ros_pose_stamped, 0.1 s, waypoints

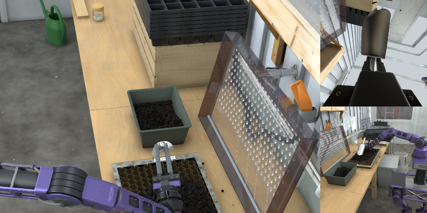R 638 62 229, 4 90 43, -99 10 -10, 17. Camera 337 -1166 1320, 19 78 -59, 98 -21 3
pose: {position: {x: 0.6375, y: 0.0616, z: 0.2291}, orientation: {x: -0.390, y: 0.365, z: 0.548, w: 0.644}}
gripper: {position: 0.0168}

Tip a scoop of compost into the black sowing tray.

pose: {position: {x: 0.6367, y: 0.0627, z: 0.2292}, orientation: {x: -0.391, y: 0.368, z: 0.546, w: 0.643}}
gripper: {position: 0.0000}
